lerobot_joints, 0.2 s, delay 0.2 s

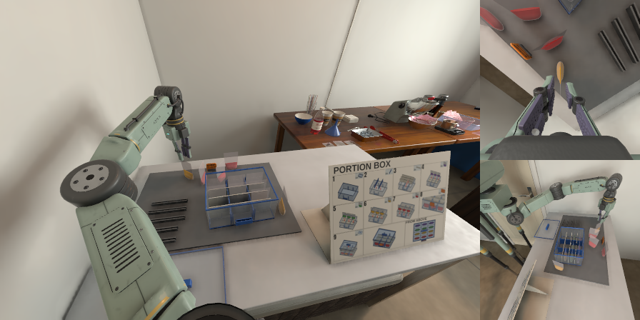R joints -32 103 82 60 -97 -103 113, 861 7 141, 0 0 -100, -60 80 0, 20. Torso joints 618. Base. Camera 238 -30 542, 75 -27 -60, -34 -94 0
{"j1.pos": -31.5, "j2.pos": 102.7, "j3.pos": 81.9, "j4.pos": 60.0, "j5.pos": -97.4, "j6.pos": -103.4, "j7.pos": 113.0, "grip.pos": 17, "t1.pos": 618.2, "forward.pos": 0.0, "left.pos": 0.0, "turn_left.pos": 0.0}

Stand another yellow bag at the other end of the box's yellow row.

{"j1.pos": -32.2, "j2.pos": 101.3, "j3.pos": 82.2, "j4.pos": 61.7, "j5.pos": -96.4, "j6.pos": -102.2, "j7.pos": 112.2, "grip.pos": 17, "t1.pos": 618.2, "forward.pos": 0.0, "left.pos": -0.1, "turn_left.pos": 0.0}
